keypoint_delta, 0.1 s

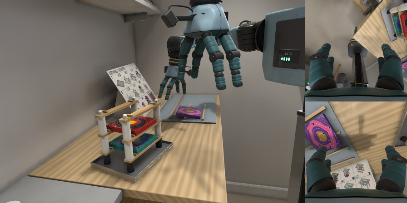R 79 223 926, -11 99 3, -63 -5 -78, 112, tips 19 -73 127, 19 73 127, -19 73 127, -19 -73 127. L 104 69 422, 0 100 0, -40 0 92, 112, tips 19 66 131, 19 -66 131, -19 -66 131, -19 66 131. Base. Camera 372, -2 26 96, 100 6 0

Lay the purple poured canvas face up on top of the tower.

R531518532461495522531504481t500500500i500500500m500500500r500500500 L500500500500500500500500500 B500500500
